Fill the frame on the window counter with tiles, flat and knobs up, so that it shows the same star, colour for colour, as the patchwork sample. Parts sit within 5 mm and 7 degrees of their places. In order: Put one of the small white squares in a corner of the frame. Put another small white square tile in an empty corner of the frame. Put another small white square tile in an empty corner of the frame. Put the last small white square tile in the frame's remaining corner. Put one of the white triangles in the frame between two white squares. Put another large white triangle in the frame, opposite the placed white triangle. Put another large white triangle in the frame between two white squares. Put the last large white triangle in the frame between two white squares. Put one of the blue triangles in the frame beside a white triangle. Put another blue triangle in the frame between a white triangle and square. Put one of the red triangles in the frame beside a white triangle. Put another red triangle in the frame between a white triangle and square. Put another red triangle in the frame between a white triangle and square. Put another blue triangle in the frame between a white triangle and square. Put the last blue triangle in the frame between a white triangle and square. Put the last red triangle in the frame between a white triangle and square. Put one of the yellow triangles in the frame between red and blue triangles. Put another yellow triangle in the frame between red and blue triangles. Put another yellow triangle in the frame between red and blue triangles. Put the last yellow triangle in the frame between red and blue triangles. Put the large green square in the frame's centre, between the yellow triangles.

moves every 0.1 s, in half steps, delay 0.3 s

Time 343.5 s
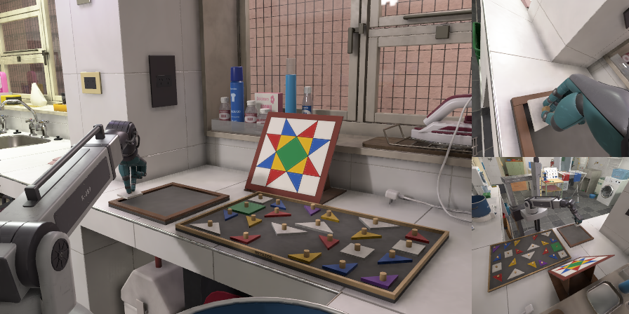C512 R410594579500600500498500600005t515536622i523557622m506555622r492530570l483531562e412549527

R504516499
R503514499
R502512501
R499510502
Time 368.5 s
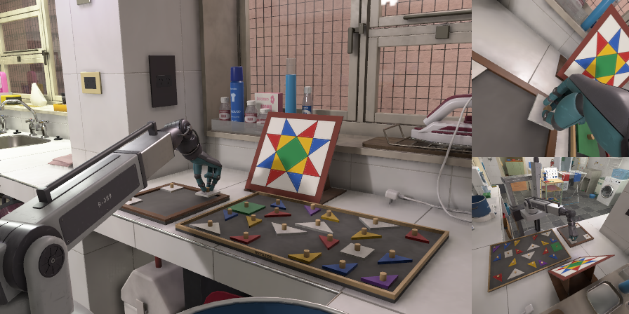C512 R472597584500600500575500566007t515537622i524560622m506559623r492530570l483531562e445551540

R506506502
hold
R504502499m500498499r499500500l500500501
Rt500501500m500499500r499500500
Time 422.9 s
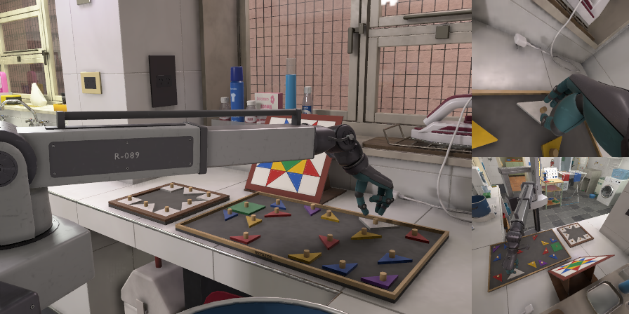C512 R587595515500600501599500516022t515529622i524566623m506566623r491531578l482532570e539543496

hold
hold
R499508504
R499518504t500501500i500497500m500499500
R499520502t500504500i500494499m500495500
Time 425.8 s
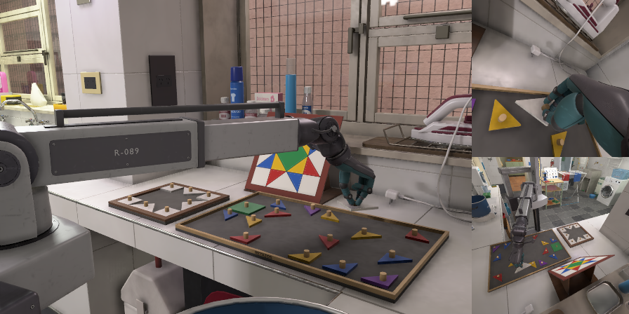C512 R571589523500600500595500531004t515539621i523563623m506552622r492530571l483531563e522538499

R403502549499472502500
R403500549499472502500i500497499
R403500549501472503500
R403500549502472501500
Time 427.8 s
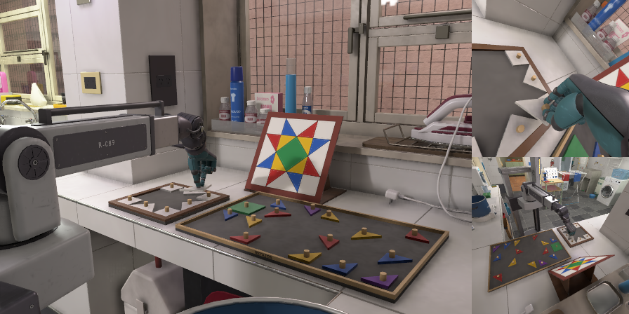C512 R461590577501600500519500598003t515539621i523563623m507552622r492530570l483531562e447538529

R412504548501474503500
R422508543501478503500
R435512534501482503500
R450514526500486500500
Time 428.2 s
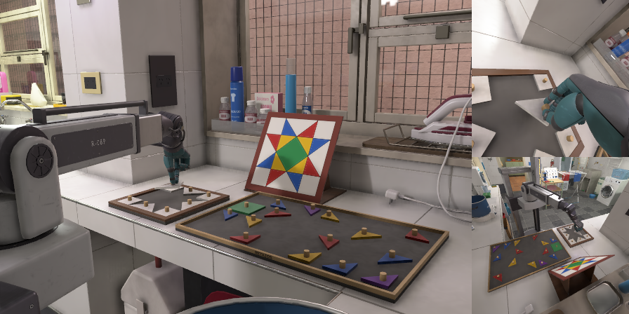C512 R440590588501600499498501600003t515539621i523563623m507552622r492530570l483531562e435538538

R467512519500490500500
R481508513501492503500t500502500
R492504506
Rl500500501
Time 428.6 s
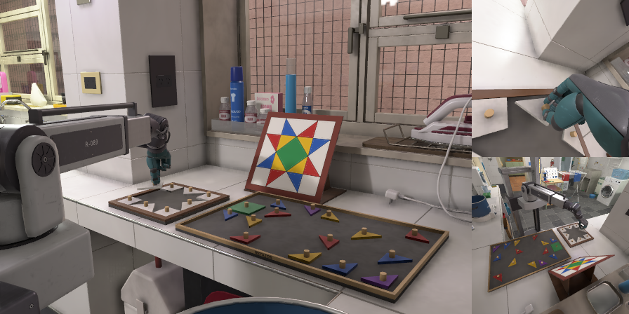C512 R426593595501600499485501599003t515539621i523563623m507552622r492530570l483531562e427541545

Rt500503499
hold
hold
hold
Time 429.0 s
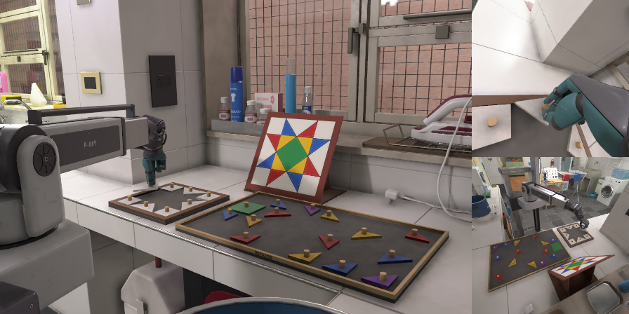C512 R424593596500600500482500598003t515539621i523562623m507552622r492530570l483531563e427541545

R504500499
hold
hold
hold
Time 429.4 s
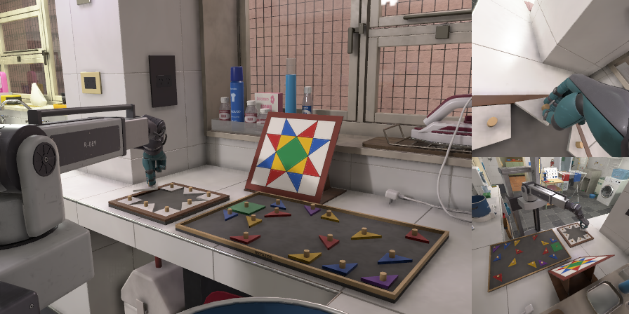C512 R424593596500600500482500598003t515539621i523562623m507552622r492530570l482531563e427541545

R503508499500510500500
R503518497499518502500
R503518497
R503514499
R502512501
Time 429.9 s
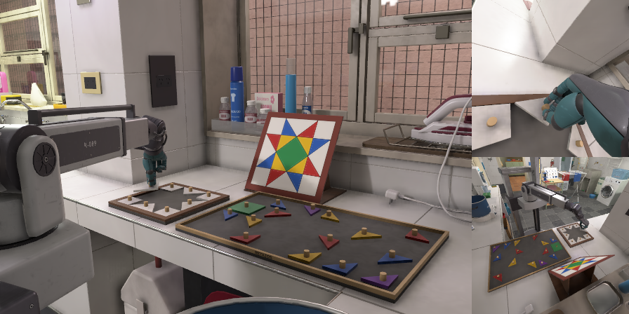C512 R424595595500600500487500599003t515539621i523562623m507552622r492530570l482531563e426543544

R502514501
R502510501
R499506502
hold
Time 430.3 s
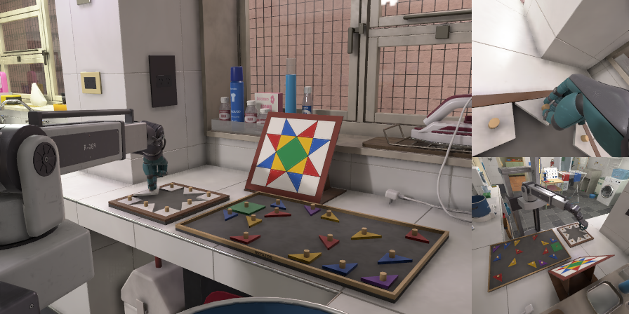C512 R425598595499600500490500600003t515539621i523562623m507552622r492530570l482531563e426546544

Rt501502499r499500500
R502500501t500501500i500499500r499500500
Rt500499500i500501500m500501500r501500500
Rr501500500
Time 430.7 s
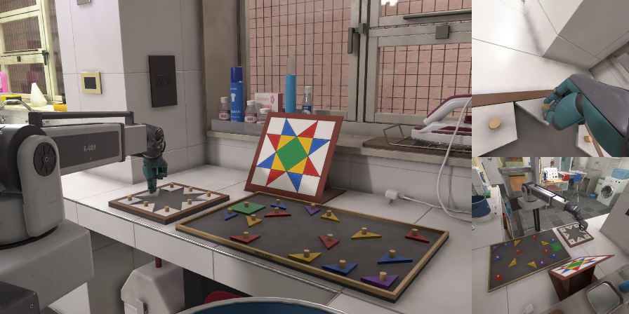C512 R424600595499600500490500600003t515539621i523562623m507552622r492530570l482531563e426546544

Rt500499500i500501500m500502500
Rt500499500i500501500
Rt500497500i500503500m500503500
Rt500494500i500505500m500508500r499500502l500500502
Rt500494501i500504500m500510501r499501503
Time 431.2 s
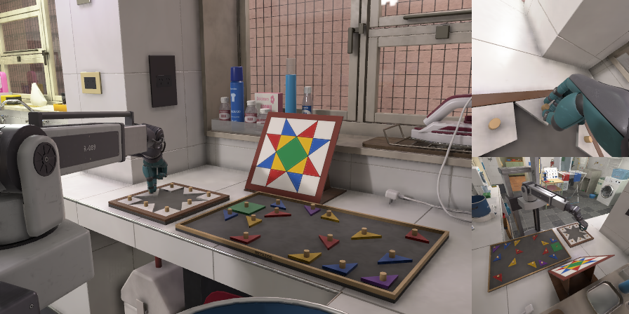C512 R424600595499600500490500600007t515537621i523564623m507554622r493530570l483531563e426546545

Ri500501500l500500502
Ri500499500r499501503l500501502
Rt500499500i500498500r500501504l500501502
Ri500498500m500501500r500501503l500501502
Ri500498500r500500502l500501505
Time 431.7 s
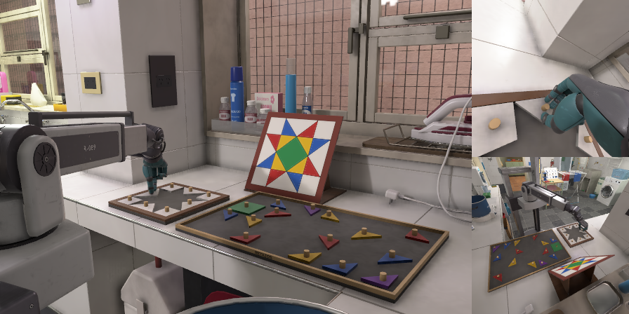C512 R424600595499600500490500600020t515531622i523568623m507564623r492531573l482531565e426546545

hold
Rr500500501l500501502
Rl500500501
R502498501t500499500i500501500m500501500
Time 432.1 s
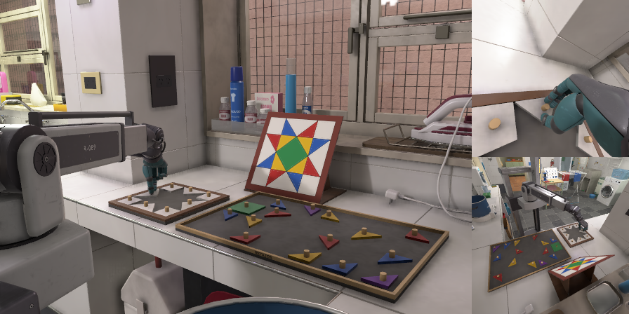C512 R424600595499600500490500600020t515531622i523566623m507565623r492531577l482532569e426546545

R502486501t500498500
R503474499
R505468497500502500500
R512468495
R528476492500504500500
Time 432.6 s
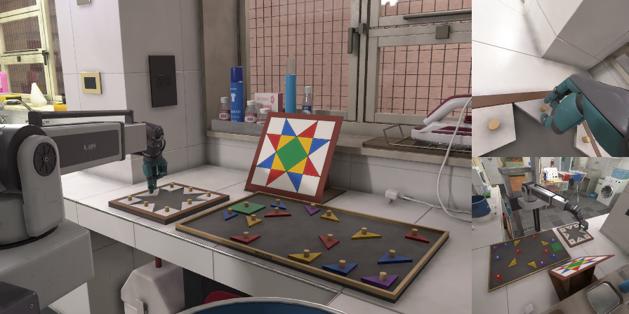C512 R424597595499600500490500600022t514529622i523566623m507566623r492531578l482532570e426544544

R544486487500508500500
R563494480500512500500
R577498474500514500500
R589500471500514500500
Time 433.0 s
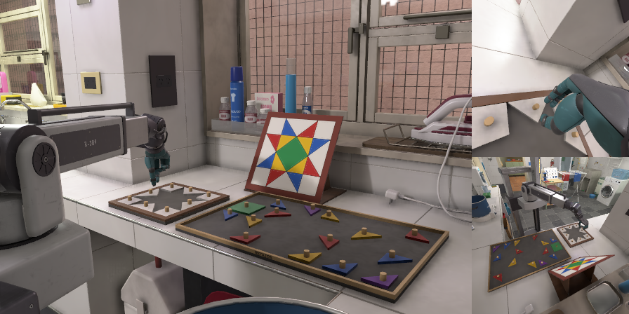C512 R430591594499600500494500600022t514529622i523566623m507566623r492531578l482532570e429540542

R593500470500516500500
R594500469500516500500
R596500467498516499500
R596500469499518497500
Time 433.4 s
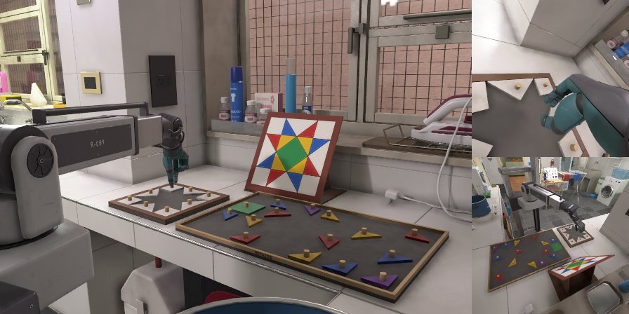C512 R448591587499600501505500600022t514529622i523566623m507566623r492531578l482532570e442539536

R594500469501518498500
R594500469500516500500
R596500469498516499500
R596500469499516497500
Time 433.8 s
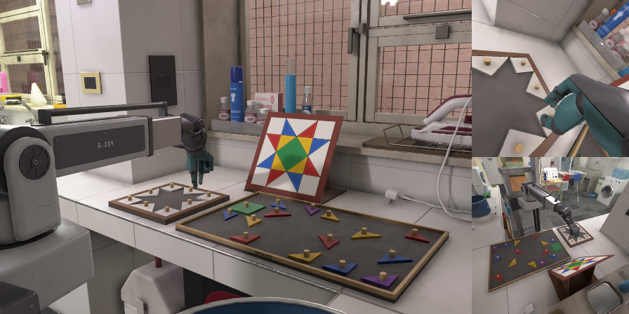C512 R469591580499600501518500598022t514529622i523566623m507566623r492531578l482532570e456539530

R594500469499518497500
R594500469501518498500
R596500469501516498500
R594500469498516499500
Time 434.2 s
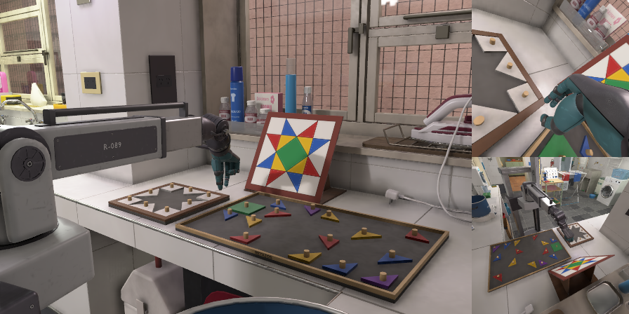C512 R490591573499600500531500595022t514529622i523566623m507566623r492531578l482532570e471539525

R591500470498516499500
R586506473501516498500
R577512474501514498500
R563516478498512499500
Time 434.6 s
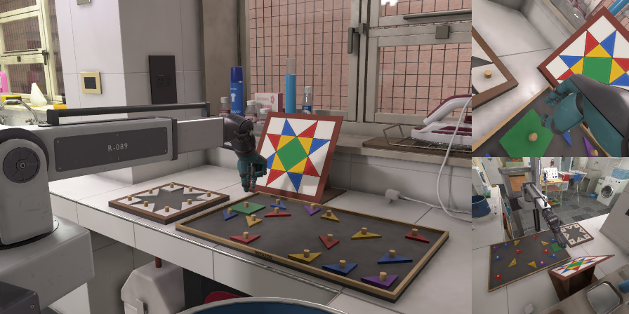C512 R511591566499600500542500591022t514529622i523566623m507566623r492531578l482532570e486539521

R549518484498510499500
R533516489501506498500
R521512494
R511506497
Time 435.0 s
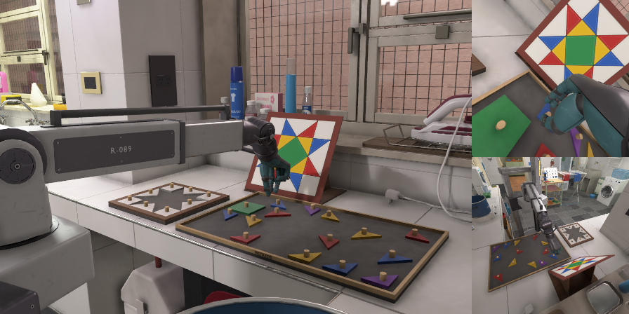C512 R525594561499600500551501586022t514529622i523566623m507566623r492531578l482532570e497542518

hold
hold
hold
hold
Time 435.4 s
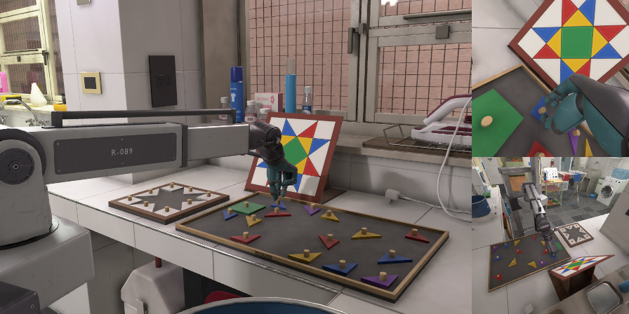C512 R528596560500600500552500586022t514529622i523566623m507566623r492531578l482532570e499544517

hold
R497500501
hold
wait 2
R502510501
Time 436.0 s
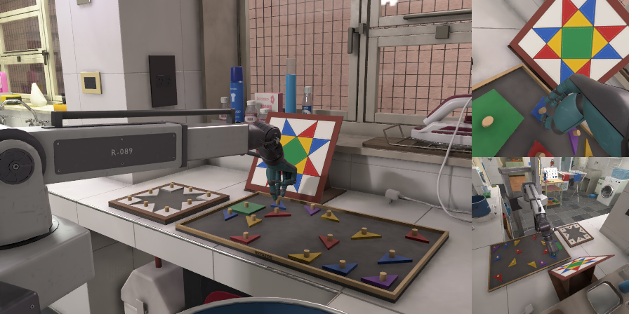C512 R528596560500600500552500586022t514529622i523566623m507566623r492531578l482532570e499544517

R502520501t501503500i500496500m500498500
R502520501t501506500i500493499m500495500
R502516501m500495500
R502510501t500505500i500495499m500495500
Rt500504500i500496499m500495500
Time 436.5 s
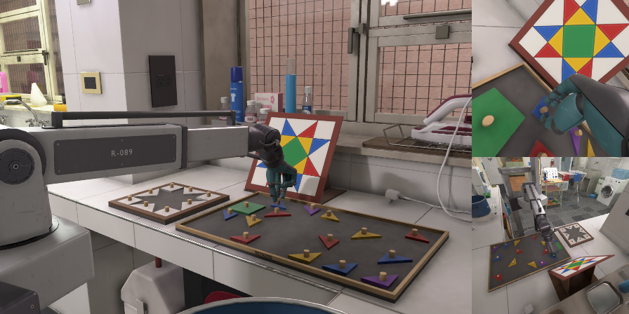C512 R528598560500600500551500586019t515530622i523564623m507565623r492531578l482532570e499546518

Rt500504500i500496499m500495500
R499500502t500500499i500501500m500495500
Rt500503498i500501500m500499499
Rt500506498i499499500m500499499r500499496l501500498
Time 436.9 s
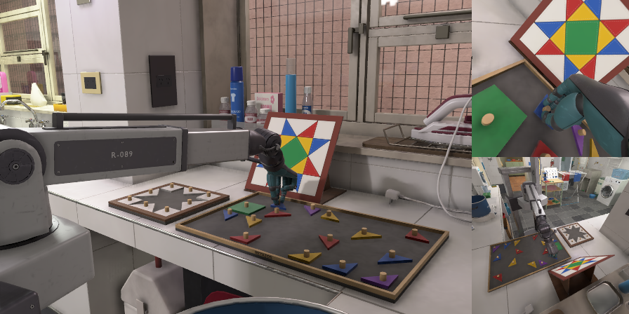C512 R528600560500600500551500586007t515536622i524558622m507558623r492531578l482532570e499547518

Rl501499497
Rr500499496l501499496
Rt500504499m499498499r500499496l501500497
Rr500499496l501500497
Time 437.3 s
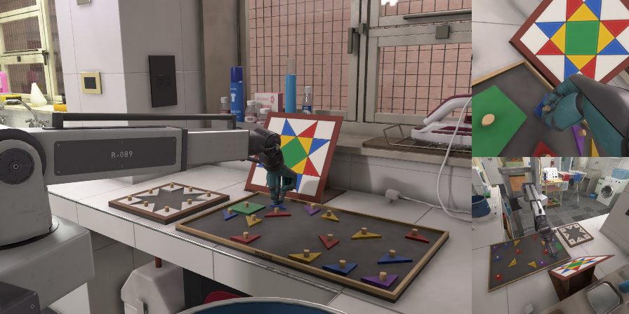C512 R528600560500600500551500586006t515537622i523559622m507557623r492531577l482532569e499547518

R502498501r500499496
R502484501
R500466500
R495460503
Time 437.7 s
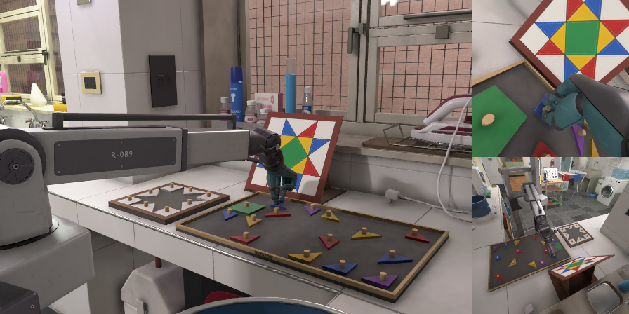C512 R528600560500600500551500586006t515537622i523559622m506557623r492530572l482531564e499547518

R490460505
R475470513
R460484521500502500500
R442492530
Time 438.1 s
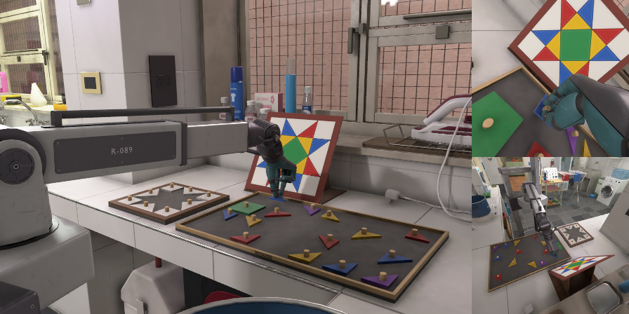C512 R527592561500600500551500586006t515537622i523559622m506557623r492529571l482531564e498540518

R427498538
R415500545
R408500547
R408500547499500502500
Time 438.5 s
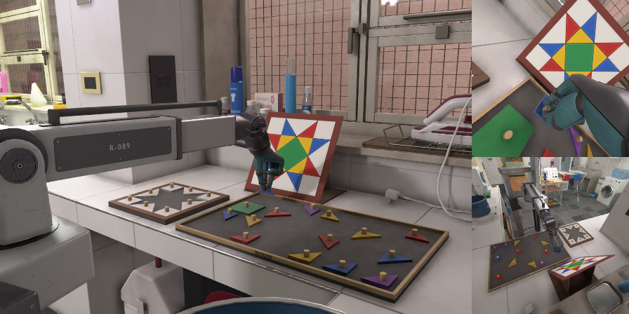C512 R514589567500600500552500585006t515537622i523559622m506557623r492529571l482531564e487538523

R408502547
R408500547
R410500547500500500500
R410500547
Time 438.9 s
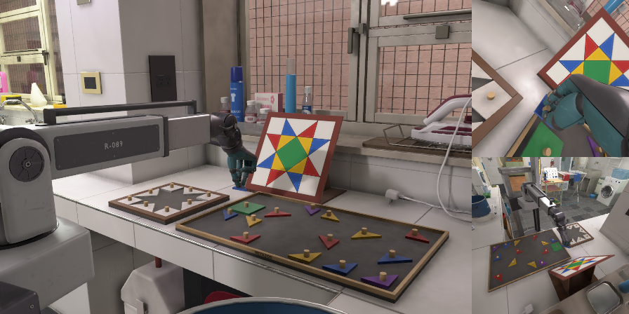C512 R493590577500600500553500585006t515537622i523559622m506557623r492529571l482531564e469538531

R408500547
R408500547
R410502545
R418506541
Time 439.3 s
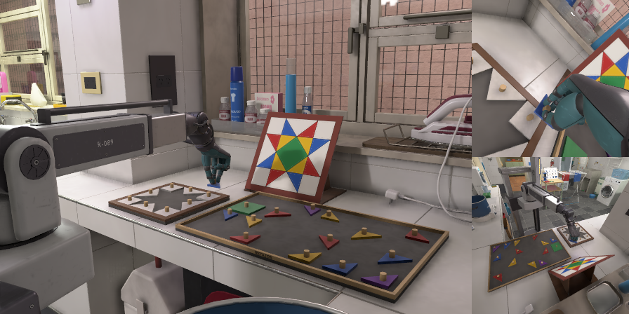C512 R473589588500600500553500585006t515537622i523559622m506557623r492529571l482531564e451538540

R425508537
R440512531501502503500
R455514524
R467512517500500500500
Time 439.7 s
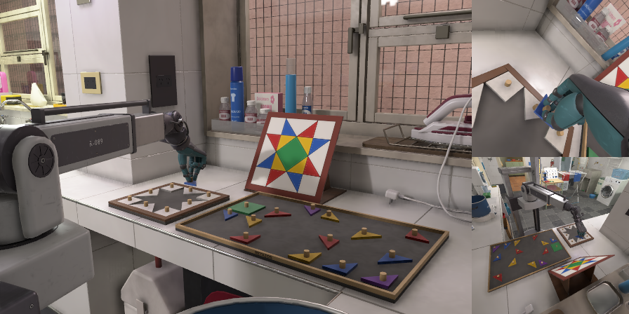C512 R454591597500600500553500585006t515537622i523559622m506557623r492529571l482531564e435539548

R480508510
R492504504
hold
hold
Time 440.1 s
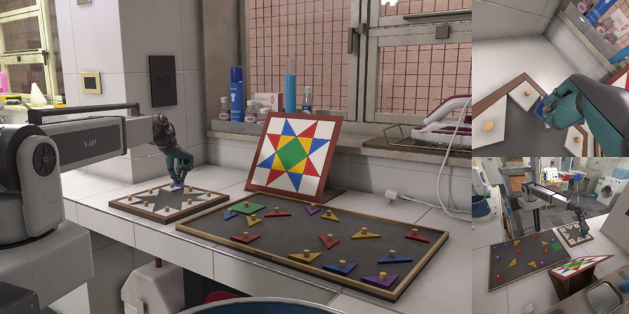C512 R446593601500600500553500585006t515537622i523559622m506557623r492529571l482531564e428541552

hold
hold
R504500499
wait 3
R503510499
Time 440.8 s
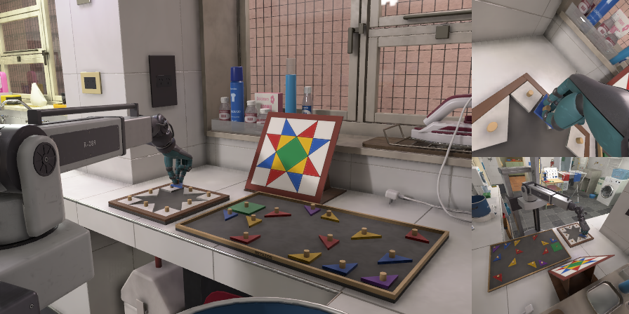C512 R446593601500600500553500585006t515537622i523559622m506557623r492529571l482531564e428541552

R503520499501502503500
R503518499
R503514499
R502514501
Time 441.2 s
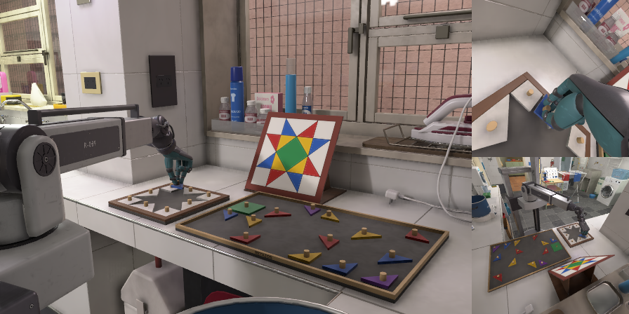C512 R446596601499600500554500584006t515537622i523559622m506557623r492529571l482531564e429543552

R504512501
R503510503
R503506505
R502504507
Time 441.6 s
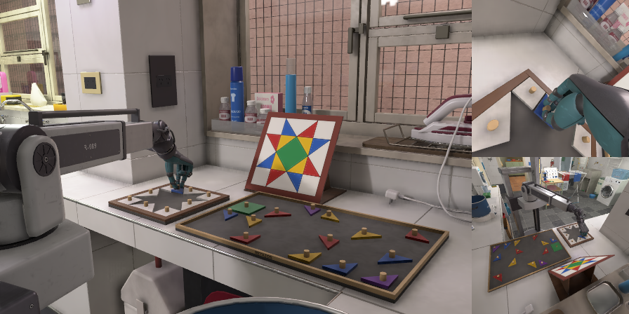C512 R446599601499600500554500584006t515537622i523559622m506557623r492529571l482531564e429546552

R503502505t500502499m500499499
Rt500501500i500499500m500499500r500500499
R502500501t501500500i500501500m500501500r500500501
Rt500499500r499500500
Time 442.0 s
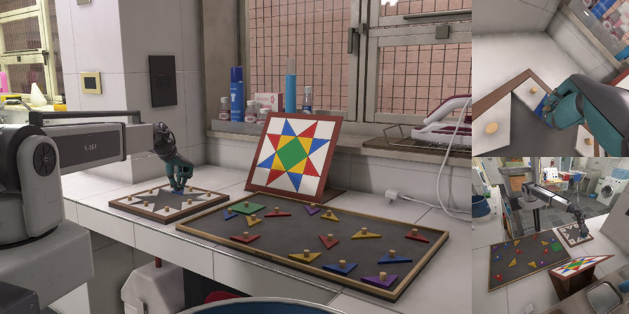C512 R446600602499600500554500584006t515537622i523559622m506557622r492529571l482531564e429547553

Ri500502500m500502500r500500499
Rt500499500m500502500r500500499
Rt500497500i500503501m500503500
Rt500495500i500505500m500506500r500500502l500500502
Rr500501503
Rl500501504
Rr499501503l500502504
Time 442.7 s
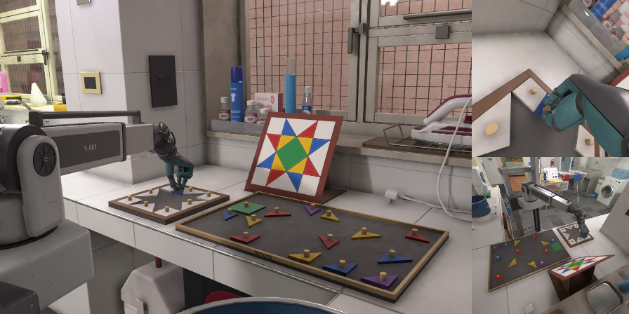C512 R446600602499600500554500584015t515533622i523563623m506562623r492529572l482531564e429547553

Rr499501503l500501502
Rl500501502
Rr500500501
Rr500500501l500500502
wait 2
R502486501t500499500i500501500m500501500
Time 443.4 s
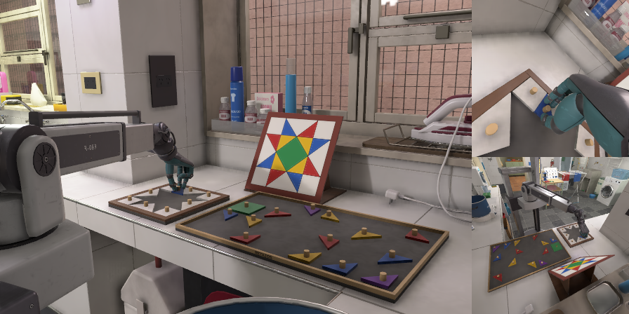C512 R446600602499600500554500584020t515530622i523565623m506565623r491531578l482532570e429547553

R503472499
R504466495500502500500
R509468492500504500500
R517476480500508500500
R528486465500512500500
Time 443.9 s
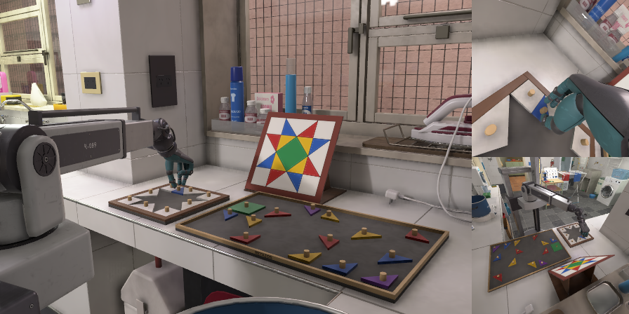C512 R446595602499600501555500584021t514529622i523566623m506566623r491531578l482532570e429543552

R539494449500518500500
R549498438500522500500
R556500429498526499500
R557500424498528499500
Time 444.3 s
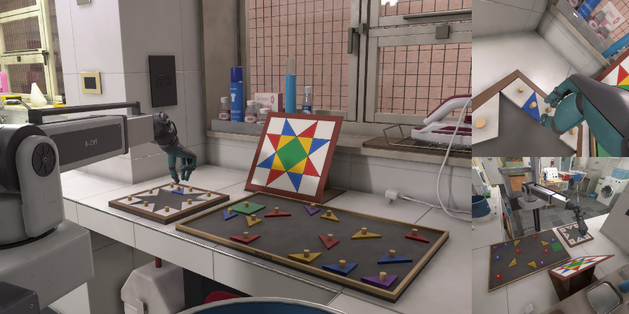C512 R452591594499600501562500578021t514529622i523566623m506566623r491531578l482532570e431540546

R560500422498528499500
R560500422498528499500
R560502422498528499500
R560502422498528499500
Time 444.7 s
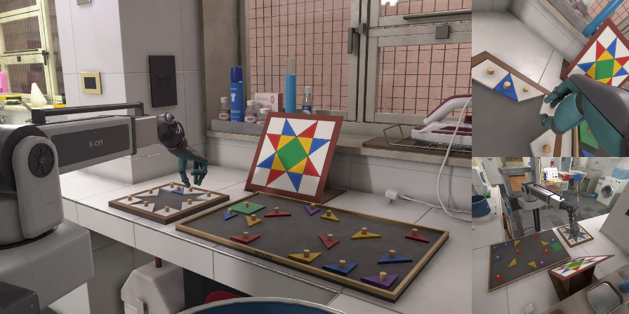C512 R464591578499600501577500564021t514529622i523566623m506566623r491531578l482532570e437539534

R560500422498528499500
R559502424498528499500
R554506429498526499500
R549512436498524499500
